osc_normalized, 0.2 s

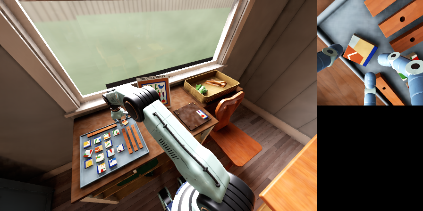R 594 197 46, 0 0 -100, -42 91 0, 48, tips 0 -52 147, 19 11 147, -18 11 147. Base. Camera 45 172 717, 61 -33 -72, -48 -88 0

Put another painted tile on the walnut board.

[-0.001, 0.000, -0.070, 0.000, 0.000, 0.007, 0.33, 0.000, 0.000, 0.000, 0.000, 0.000, 0.000, 0.000, 0.000, 0.000, 0.000, 0.000, 0.000]
